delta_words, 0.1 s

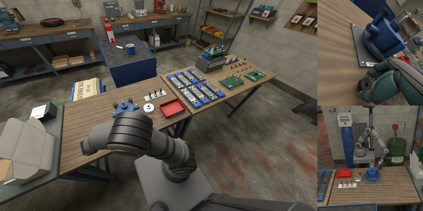R -251 635 247, 1 100 -1, 39 1 92, 23, tips 12 20 105, 21 55 106, 5 55 105. Base. Camera 659, 0 78 63, 100 0 0

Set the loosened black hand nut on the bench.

R down 5 tipaway 0 open 1t500499500i500501500m500501500 B500500500
